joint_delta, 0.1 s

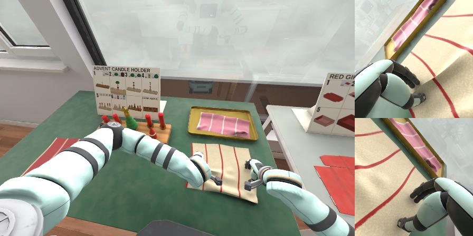R joints 21 45 -35 123 42 -90 76, 432 -194 13, 0 0 -100, 100 9 0, 44, tips 13 10 104, 18 67 105, 4 67 105. L joints 68 30 -87 112 59 -112 143, 414 20 13, 0 1 -100, -100 -8 0, 19, tips 13 -24 104, 17 -54 105, 3 -58 105. Torso joints 224. Base. Head 15 38. Camera 153 22 588, 66 21 -72, 26 -97 -4

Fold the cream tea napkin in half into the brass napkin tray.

R500501501501500501500505t500499500i500502500m500507500 L499500500499500502499499t500501501i500500500m500501500 E501500
